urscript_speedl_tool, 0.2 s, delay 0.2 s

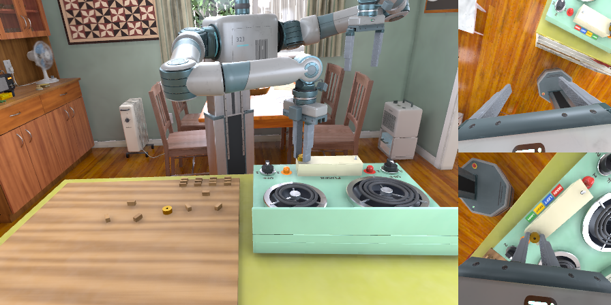R 200 388 836, 0 100 0, 54 0 -84, 27. L 476 178 1144, 0 100 0, -88 0 -47, 128. Base. Camera 507, -2 40 92, 100 5 0

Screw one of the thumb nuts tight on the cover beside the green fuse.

speedl(in_tool([0.000, 0.000, 0.000, 0.00, -0.01, 0.72]), a=5) # right
rq_move(210) # right
speedl(in_tool([0.000, 0.000, 0.000, 0.00, 0.00, 0.00]), a=5) # left
rq_move(0) # left
set_base([0.000, 0.000, 0.00])
